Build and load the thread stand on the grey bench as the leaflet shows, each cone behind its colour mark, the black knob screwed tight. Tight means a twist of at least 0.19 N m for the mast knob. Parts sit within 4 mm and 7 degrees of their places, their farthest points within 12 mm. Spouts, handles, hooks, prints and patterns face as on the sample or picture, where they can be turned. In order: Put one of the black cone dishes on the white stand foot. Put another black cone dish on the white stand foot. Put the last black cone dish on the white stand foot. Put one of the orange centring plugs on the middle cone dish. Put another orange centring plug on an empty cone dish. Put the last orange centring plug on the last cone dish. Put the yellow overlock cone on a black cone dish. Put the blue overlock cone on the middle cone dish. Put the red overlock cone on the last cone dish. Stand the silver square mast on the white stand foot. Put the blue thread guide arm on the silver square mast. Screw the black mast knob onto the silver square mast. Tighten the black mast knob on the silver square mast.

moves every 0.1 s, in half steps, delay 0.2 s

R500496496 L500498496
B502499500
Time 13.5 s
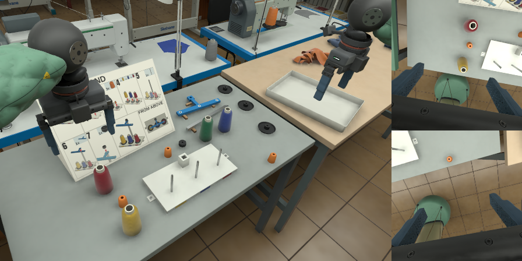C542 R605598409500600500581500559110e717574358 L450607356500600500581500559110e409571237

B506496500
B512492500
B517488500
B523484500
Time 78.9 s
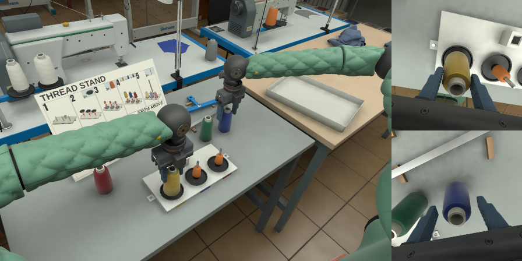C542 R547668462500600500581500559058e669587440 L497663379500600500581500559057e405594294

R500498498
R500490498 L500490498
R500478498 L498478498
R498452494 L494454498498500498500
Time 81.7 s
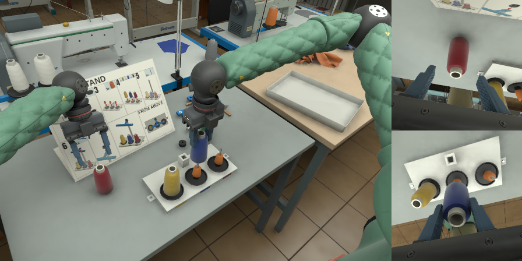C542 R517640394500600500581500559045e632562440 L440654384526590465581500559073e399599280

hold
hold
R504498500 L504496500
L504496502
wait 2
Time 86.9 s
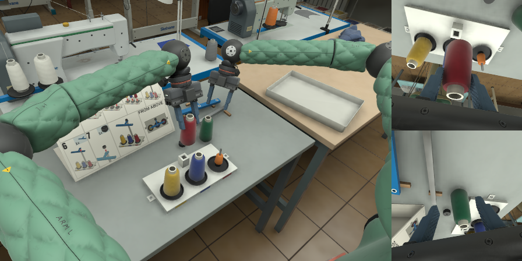C542 R536660468480590462589500455064e663586442 L511638411525590465581500559045e424589325

R507546566492530507500 L586486492e540502545
R502542548494524506500 L578494492e537504541
R498530524496514504500 L560504491
R495520508500508502500 L544512493
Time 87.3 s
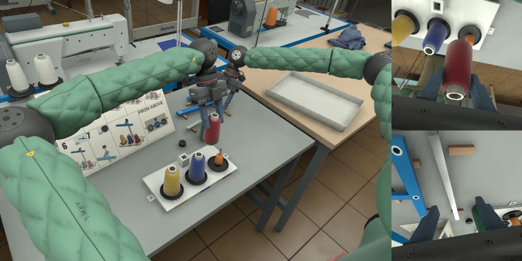C542 R539671484467586461576500435064e665594442 L530635410525590465581500559045e431586332

R494508498 L524514494
L510512495
R500496496500500500500
hold
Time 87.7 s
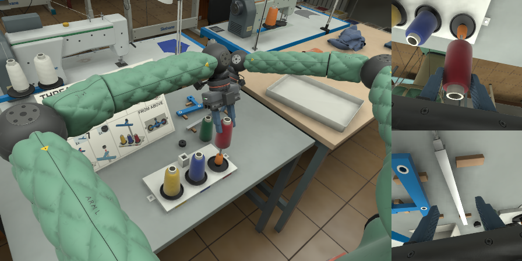C542 R538675486463585462572501431064e664597443 L538638409526590465581500559045e435587337

L500496498
hold
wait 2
R498494496 L498496494
hold
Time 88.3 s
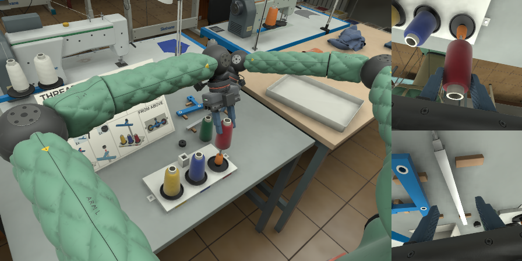C542 R538675486463585462572501431064e664597443 L538639409526590465581500559045e435588337

R498494496 L498496496
hold
hold
hold
R497504492500500500477 L500506498
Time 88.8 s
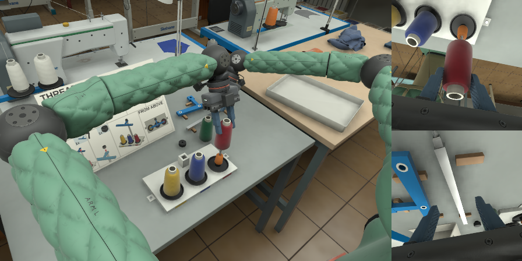C542 R538675486463585462572501431064e664597443 L538639408526590465581500559045e435588337

R493512488498500498500 L500518500
R487524485 L500528500
R485532483 L500534498
R487530481 L500544496e505530510
R491520487 L500550496e505532510
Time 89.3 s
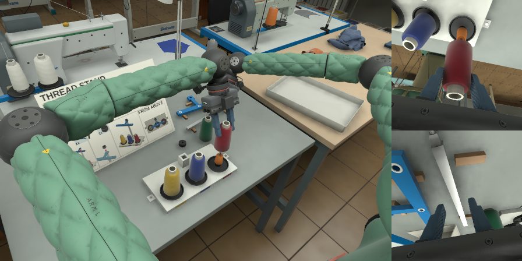C542 R536678485464585461573499431041e662598443 L538643409526590465581500559045e435590337

R493512490 L500548498e505534510
R495508492 L500544498e507534512
R498502494 L500534498
L500524496
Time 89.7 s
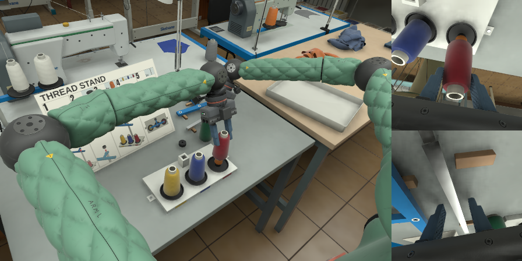C542 R534684482464585461573499431041e661600444 L538653409526590465581500559045e435595338

L500516498
R500496496 L500516498
L500516498
L500512496
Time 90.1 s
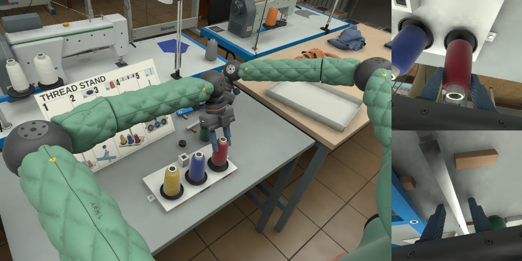C542 R534684482464585461573499431041e661601444 L538660409526590465581500559045e435599338

hold
R500496498
hold
L500498498
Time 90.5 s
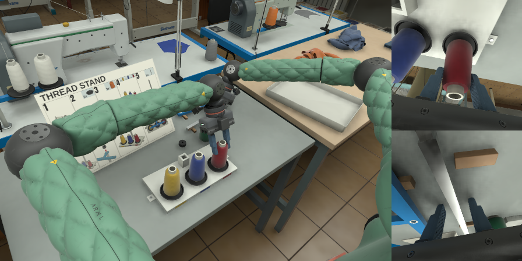C542 R534685482464585461572499431041e661601444 L538663409526590465581500559045e435600338

R500496498500500500460 L500500498500500500518
hold
hold
hold
R500494498 L500494498
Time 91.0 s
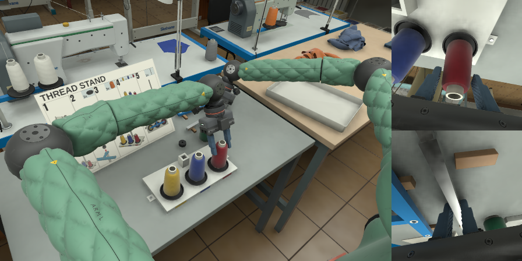C542 R534684482464585461572499431013e661601444 L538663409526590465581500559063e435601338

R500486496 L496484500
R500472496 L490468505
R500450496508502493500 L479444508
R500432494513502487500e482458501 L466426505e495466490
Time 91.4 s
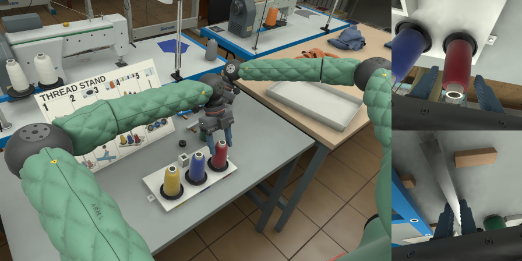C542 R534683482464585461572499431013e661600444 L537661409526590465581500559063e435600338

R499422488519502483500e478442500 L451418486
R497420484522502478500e474438498 L439422466
R495422480524502476500e466440499 L434440443
R492428475522502476500e464442497 L434462429
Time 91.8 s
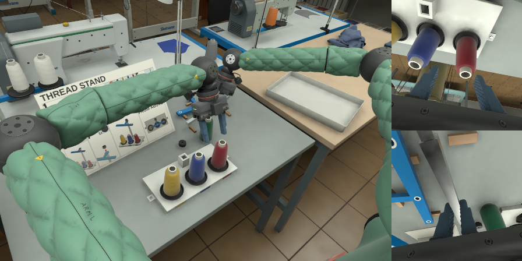C542 R534670480472591471571499430013e661591443 L529647409526590465581500559063e432592334

R492432469522504478500e463440495 L436478419
R487432463524504478500 L437488412
R487438455524502476500 L437494408
R482442449522502476500 L437500410e452510417
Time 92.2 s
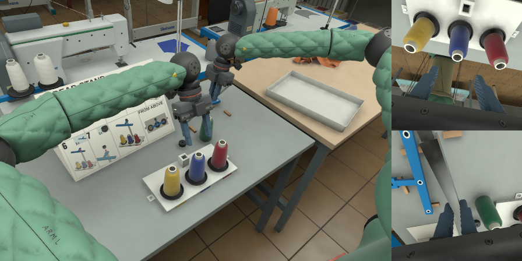C542 R532656475488598488569500428013e657577441 L515640394526590466581499559063e420588319

R482450447522502476500 L434502417
R480454441522504476500 L428502419
R479460439522504476500 L422502426e461516411
R477464438522502474500 L418502428e465514408
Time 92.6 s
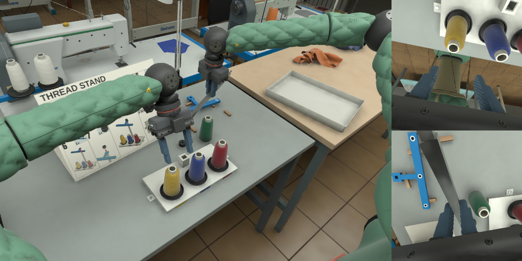C542 R528645465505600505568500427013e648563439 L500640376526590466581499559063e408589299

R477468434522502474500 L417500432e469514408
R477472432522502474500 L415502432e473514406
R475474432522504476500 L411502437e479516411
R475476430522504476500 L409502441e481518409
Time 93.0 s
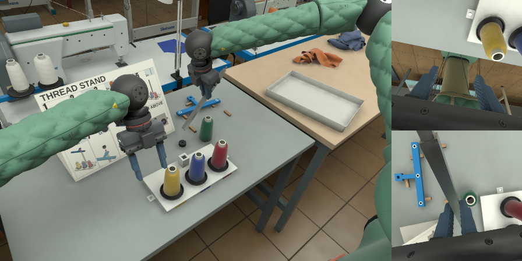C542 R523638452524595521566500425013e634550435 L483641362526590466581499559063e400591278

R477478432522502476500 L410500445e486518415
R477480432522502474500 L410500445e490516417
R477480432522502474500 L408502447e494512422
R477480430520504474500 L408502451
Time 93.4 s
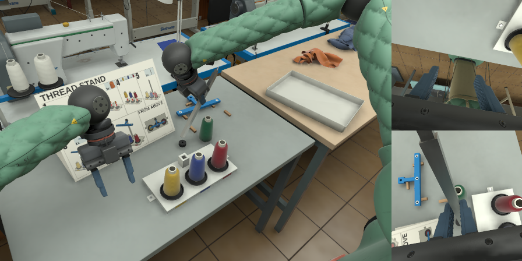C542 R518634438541584535565500424013e615539429 L463642350526590466581499559063e395594257

R479482429520504474500e386476450 L408500455
R479486433520504476500 L416500456
R479488433520502476500 L427500463
R479492439518502477500 L442500472
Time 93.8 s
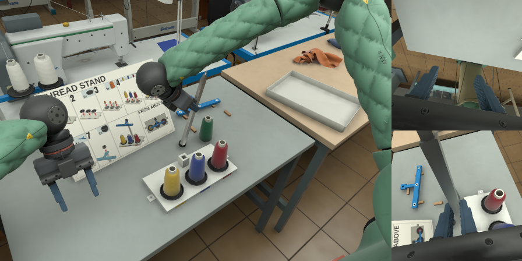C542 R512631423556569545563500422013e593532420 L443643340526590466581499559063e394596239

R484500449515502481500e408504457 L461498483e501502484
R489506463511502487500e420496452 L479496492
R496508478507502491500e436492455 L494496496
R499508488506500496500e451498466
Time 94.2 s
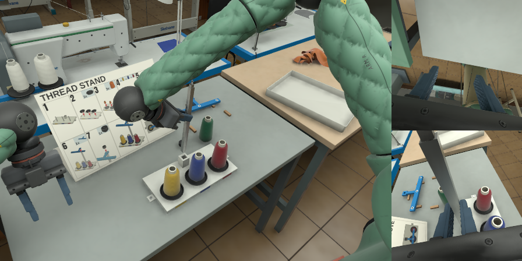C542 R507630411567553552562500421013e574529409 L431643334526590465581499559063e394598230

R502504496502500498500e471506484
L502496500
L502496500
hold
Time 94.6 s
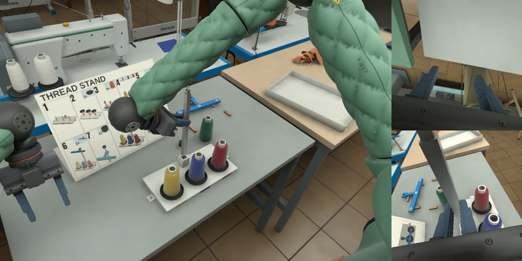C542 R506632409569549553561500421013e566526402 L430643334526590465581500559063e395597229

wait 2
R504498500 L504496500
R506498502 L506496502
R506498502
L506498502
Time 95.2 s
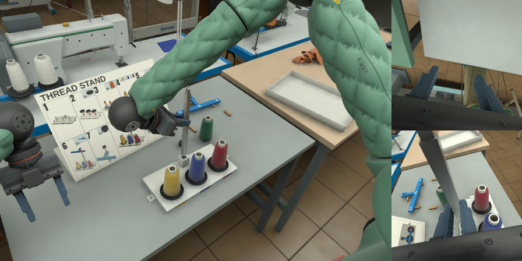C542 R506632409569549553561500421013e566526402 L430643334526590465581500559063e394597229

hold
hold
R502506500
R504512500
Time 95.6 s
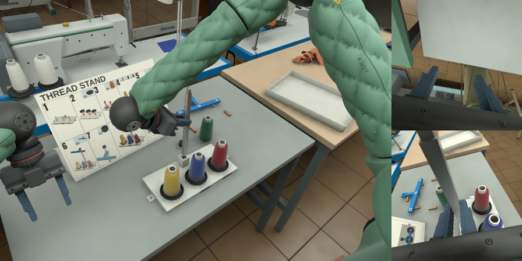C542 R507633409569549553561500421013e566526402 L431643334526590465581500559063e394597229

R504514500 L502496500
R502510500
R502510498
R504514498
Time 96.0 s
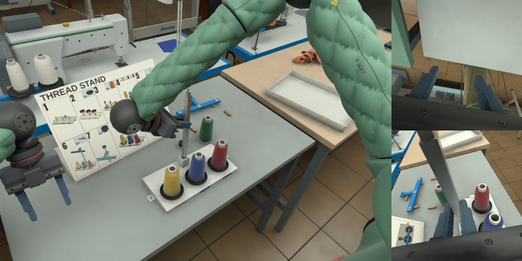C542 R507635409569549553561500421013e565527403 L431643334526590465581500559063e394597229

R504518500
R504522500
R504526500
R504526500
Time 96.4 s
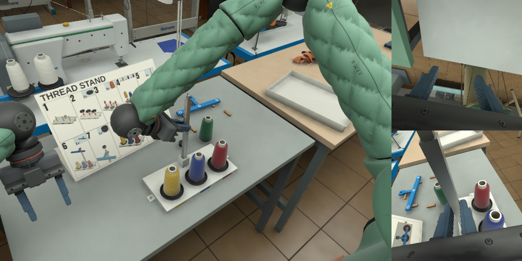C542 R507638409569549553561500421013e564529404 L431643334526590465581500559063e394597229

R504526502
R506524502e476524502
R508522503
R508522503
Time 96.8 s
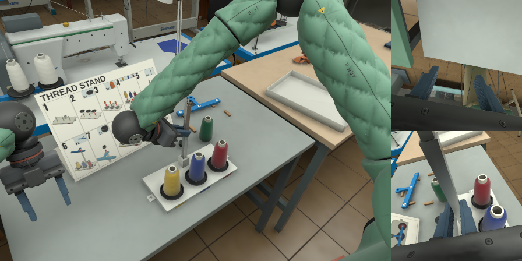C542 R507644409569549553561500421013e562533405 L431643334526590465581500559063e394597229

R508524505
hold
hold
hold
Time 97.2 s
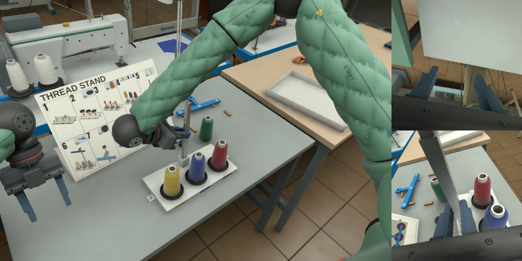C542 R507645409569547554561500421013e560534404 L431643334526590465581500559063e394597230

R506510502496500504527
R504500498
R502498498
hold
